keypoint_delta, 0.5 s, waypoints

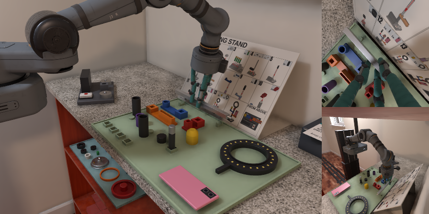R 131 441 984, -12 98 17, 82 0 57, 25. Camera 1386, 0 43 90, 100 1 0

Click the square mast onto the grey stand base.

R389443643525481383495503387
